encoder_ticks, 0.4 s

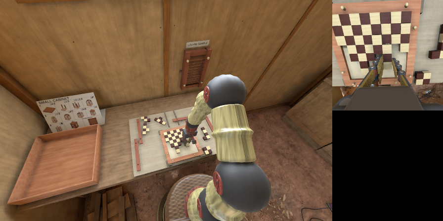R joints 8 11 46 106 0 17 -12, 443 -59 61, 0 0 -100, 8 -100 0, 26. Torso joints 303. Base. Camera 52 177 970, 62 -11 -77, -18 -98 0
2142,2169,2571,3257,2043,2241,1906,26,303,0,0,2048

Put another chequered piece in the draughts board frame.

2141,2180,2577,3249,2043,2230,1907,18,303,0,0,2048
